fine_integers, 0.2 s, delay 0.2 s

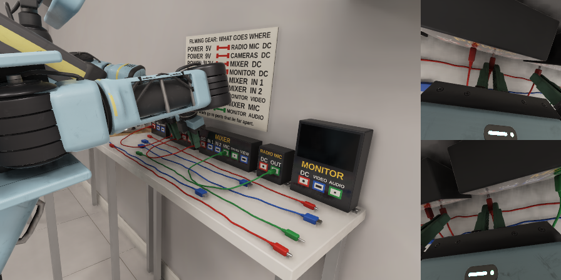R 615 64 48, 39 10 -92, -2 -99 -11, 11. L 617 189 50, 38 -11 -92, 0 -99 12, 11. Base. Camera 18 -664 309, 66 71 -25, 74 -67 5
61547,6410,4771,-29736,631,-5948,1076,61710,18923,4982,29714,327,5824,1075,0,0,0

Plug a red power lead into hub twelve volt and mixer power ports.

63287,6505,4739,-29721,631,-5974,0,63438,18894,5064,29635,348,5905,0,-37,-2,2
